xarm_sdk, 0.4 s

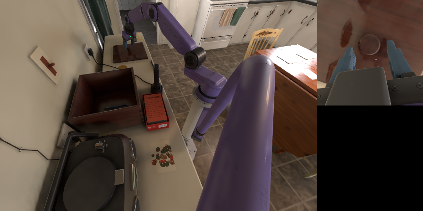R 712 -213 68, 38 -12 -92, -29 -96 0, 58. Camera 18 477 518, 30 -51 -80, -86 -51 0
arm.set_servo_cartesian([712.3, -213.4, 68.1, -180.0, -23.7, -16.9])
arm.set_gripper_position(525)

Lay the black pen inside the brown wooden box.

arm.set_servo_cartesian([627.3, -198.2, 94.7, -178.7, -15.5, -26.6])
arm.set_gripper_position(353)
